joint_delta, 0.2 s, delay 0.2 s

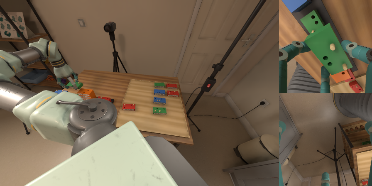R joints 106 56 -70 133 -111 137 122, 312 -247 295, 0 0 -100, 0 100 0, 142, tips 0 -82 147, 71 41 147, -71 41 147. L joints 76 136 -85 89 -112 103 -34, -24 718 167, 0 0 -100, 70 71 1, 58, tips 0 39 147, 30 -19 147, -31 -18 146. Torso joints 338. Base. Head 55 45. Camera 68 68 575, 40 58 -71, 82 -57 0

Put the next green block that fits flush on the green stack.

R495501499503498496502500 L581515398469473444476485t500493499i498505499m501505499 T503 B500500500
